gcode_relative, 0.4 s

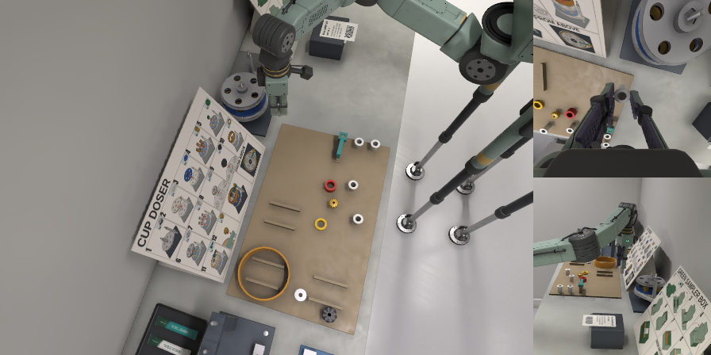R 719 239 164, -1 1 -100, 29 -96 -1, 25. Base. Camera 537 753 961, 17 -35 -92, -95 -29 -7

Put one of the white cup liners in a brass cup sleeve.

G91 G1 X74.5 Y-38.2 Z8.8 A-0.2 B0.2 C0.5 S17.0
